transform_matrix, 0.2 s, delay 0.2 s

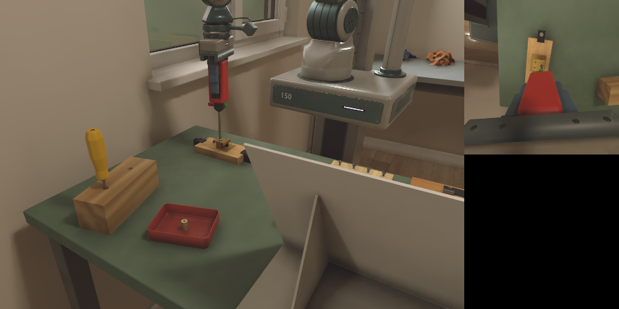R 369 -160 201, 0 0 -100, 96 30 0, 42. Base. Camera 1023 385 426, -71 -55 -45, -61 79 -1
matrix: -0.295 0.955 -0.002 0.369 0.955 0.295 0.003 -0.160 0.003 -0.001 -1.000 0.201; gripper: 0.042
base: 0.000 0.000 0.000

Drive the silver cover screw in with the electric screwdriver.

matrix: -0.294 0.956 -0.004 0.368 0.956 0.294 0.000 -0.160 0.002 -0.004 -1.000 0.196; gripper: 0.032
